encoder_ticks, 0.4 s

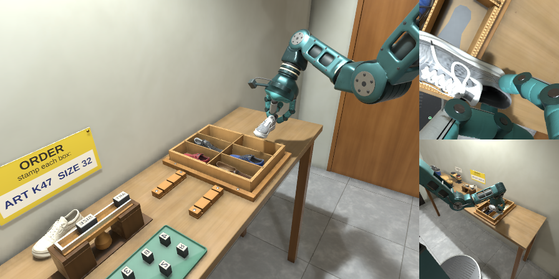R joints 47 24 81 36 -109 63, 441 -296 953, 21 -19 -96, -27 -95 13, 29, tips 0 30 107, 17 10 153, -16 9 153. Torso joints 813. Base. Camera 311 547 1356, 34 -80 -49, -93 -36 -6
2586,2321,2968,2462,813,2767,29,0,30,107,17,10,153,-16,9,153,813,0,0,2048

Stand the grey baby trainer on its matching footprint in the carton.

2537,2271,3031,2340,802,2375,14,0,30,107,8,5,149,-7,4,148,813,0,0,2048
